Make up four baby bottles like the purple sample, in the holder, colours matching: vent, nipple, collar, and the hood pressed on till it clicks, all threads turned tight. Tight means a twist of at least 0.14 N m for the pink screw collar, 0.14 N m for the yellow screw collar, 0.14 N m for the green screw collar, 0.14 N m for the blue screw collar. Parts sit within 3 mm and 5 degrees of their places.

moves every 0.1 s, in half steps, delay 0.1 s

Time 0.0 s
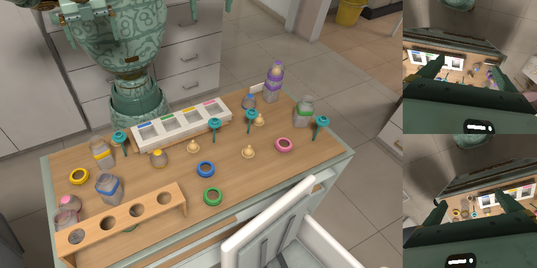C549 R422609433500600500591500540110e350559425 L508606469500600501591500541110e545569528

hold
B501501500
B504504501
L500500500 B508507502
R502500500 B512510504
R502500500 B516514505
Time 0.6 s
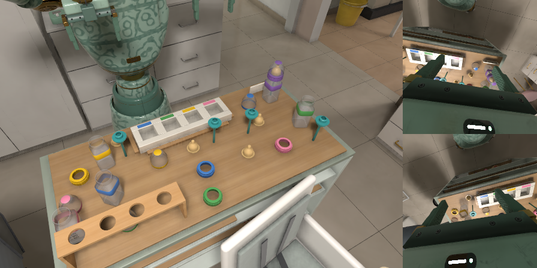C549 R425610432500600500591500541110e352559424 L511606469500600501591500541110e547569527

B519517505
B521518505
B523520506
B524521507
B525522507
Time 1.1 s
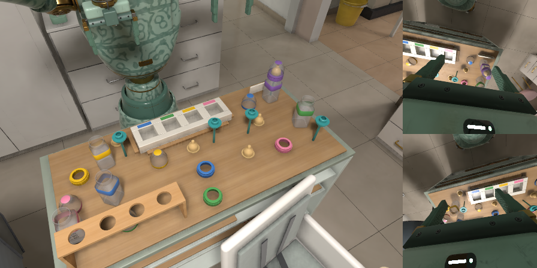C549 R441610426500600500590500543110e367559417 L526606464500600501590500543110e560569524

B524521507
B523520506
L498498502 B522518506
B519516505
B516514504
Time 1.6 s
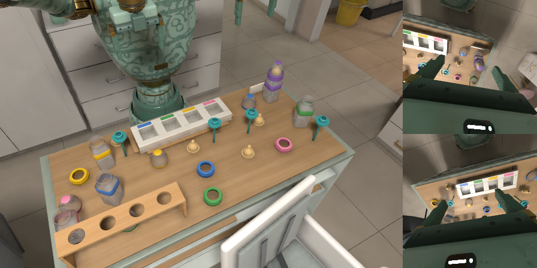C549 R459610420500600500589500545110e386559409 L543606460500600501589500546110e576569521

B513511503
B509508503
hold
hold
hold
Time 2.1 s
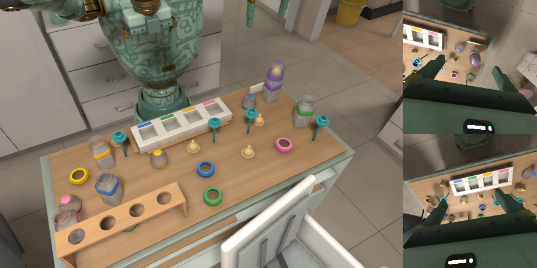C549 R466610417500600500589500546110e394559405 L550606459500600501589500546110e583569520

hold
hold
hold
hold
hold
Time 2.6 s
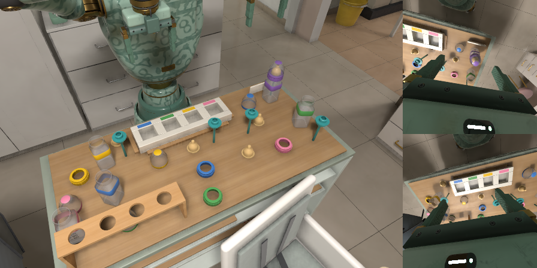C549 R466610418500600500589500546110e394559406 L549606459500600501589500546110e583569520

R500504500 L500504500
R502520498e505530489 L502520498e497500505
R500534498e505550481 L500534498e495504507
R498536498e505552481 L500534500e497512507
R498522502e504536487 L500522502e497508507
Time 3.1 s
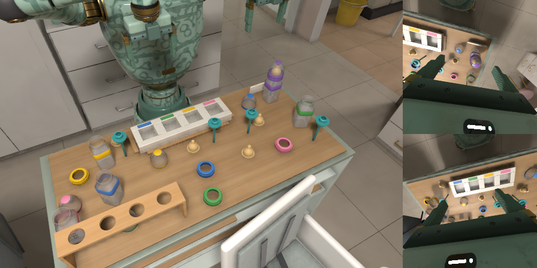C549 R466615417500600500589500546110e395565403 L549611458500600501589500546110e583569520

Re503518493 L499508506e495500507
R499498504 L497498505
hold
hold
hold
R496506488500504500500 L509506493500502500500
